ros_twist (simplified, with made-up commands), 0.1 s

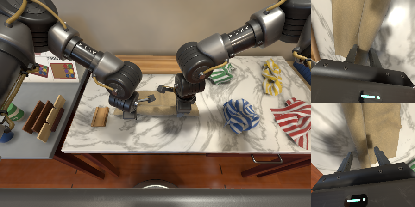R 472 -102 874, 22 0 -97, 97 -1 22, 64. L 478 98 848, 41 0 -91, -91 0 -41, 35. Base. Head 0 54. Camera 123 0 1391, 58 0 -81, 0 -100 0

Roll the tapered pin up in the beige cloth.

right_twist: {linear: {x: 0.011, y: -0.003, z: -0.060}, angular: {x: 0.01, y: -0.50, z: 0.01}}
right_gripper: {position: 0.064}
left_twist: {linear: {x: 0.000, y: 0.000, z: 0.000}, angular: {x: 0.00, y: 0.00, z: 0.00}}
left_gripper: {position: 0.032}
cmd_vel: {linear: {x: 0.000, y: 0.000}, angular: {z: 0.00}}
head: {pan: 0.00, tilt: 0.00}
